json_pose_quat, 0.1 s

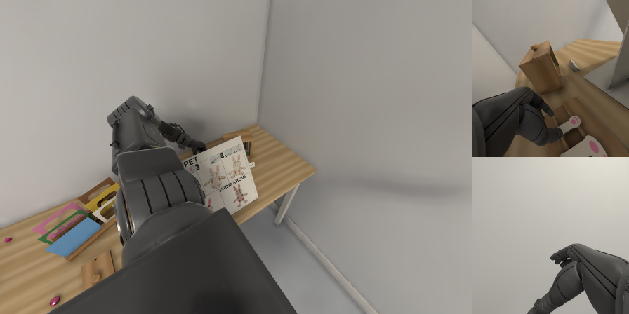R 540 -278 548, 75 63 -21, 65 -76 5, 81, tips 13 -10 103, 18 89 104, 3 90 105, -11 90 102, -24 88 86. L 279 654 58, 1 -25 -97, -100 -4 1, 13, tips 12 -21 105, 12 -58 105, 6 -36 62, -9 -34 55, -18 -32 50. Base. Head 56 46. Camera 97 69 669, 39 57 -72, 83 -56 0
{"right": {"position": [0.540, -0.278, 0.548], "rotation": [0.199, -0.724, -0.285, -0.596], "gripper": 0.081, "thumb": [0.013, -0.010, 0.103], "index": [0.018, 0.089, 0.104], "middle": [0.003, 0.090, 0.105], "ring": [-0.011, 0.090, 0.102], "little": [-0.024, 0.088, 0.086]}, "left": {"position": [0.279, 0.654, 0.058], "rotation": [0.090, 0.717, -0.685, 0.090], "gripper": 0.013, "thumb": [0.012, -0.021, 0.105], "index": [0.012, -0.058, 0.105], "middle": [0.006, -0.036, 0.062], "ring": [-0.009, -0.034, 0.055], "little": [-0.018, -0.032, 0.050]}, "base": [0.000, 0.000, 0.000], "head": [0.978, 0.804]}

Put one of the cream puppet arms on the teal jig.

{"right": {"rotation": [0.199, -0.723, -0.285, -0.596]}, "left": {"position": [0.279, 0.654, 0.045], "rotation": [0.087, 0.719, -0.684, 0.087], "ring": [-0.009, -0.034, 0.056], "little": [-0.018, -0.033, 0.049]}, "head": [0.976, 0.804]}
